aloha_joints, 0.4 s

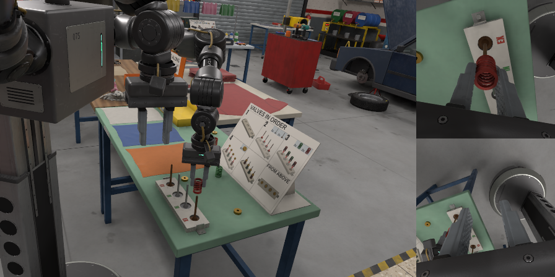R joints 140 41 -126 128 -68 28 -129, 419 -291 412, 0 0 -100, -87 -50 0, 36. L joints 91 -4 -112 86 -68 3 100, 483 -13 154, 0 0 -100, -99 -16 0, 25. Torso joints 845. Base. Camera 593 -883 697, -10 91 -41, 98 16 11
[1.589, -0.077, -1.953, 1.495, -1.189, 0.045, 1.739, 0.23, 2.439, 0.707, -2.191, 2.227, -1.182, 0.495, -2.252, 0.33, 0.845, 0.000, 0.000, 0.000]

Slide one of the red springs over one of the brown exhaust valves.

[1.568, -0.081, -1.966, 1.472, -1.177, 0.034, 1.723, 0.00, 2.440, 0.708, -2.191, 2.228, -1.182, 0.495, -2.252, 0.33, 0.845, 0.000, 0.000, 0.001]
